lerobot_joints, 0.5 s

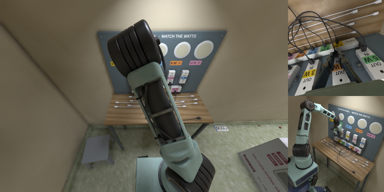R joints -44 36 -44 96 34 39 -13, 627 114 183, 36 1 -93, 0 100 0, 16. Torso joints 307. Base. Camera -2 133 684, 69 -1 -72, -2 -100 0
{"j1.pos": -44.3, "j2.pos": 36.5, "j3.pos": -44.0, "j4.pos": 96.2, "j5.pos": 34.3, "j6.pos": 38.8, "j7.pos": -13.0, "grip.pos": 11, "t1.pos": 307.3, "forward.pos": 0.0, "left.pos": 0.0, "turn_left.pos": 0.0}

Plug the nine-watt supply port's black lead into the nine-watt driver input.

{"j1.pos": -42.2, "j2.pos": 38.6, "j3.pos": -43.0, "j4.pos": 92.6, "j5.pos": 35.1, "j6.pos": 39.4, "j7.pos": -13.1, "grip.pos": 6, "t1.pos": 307.2, "forward.pos": 0.1, "left.pos": 0.0, "turn_left.pos": 0.0}
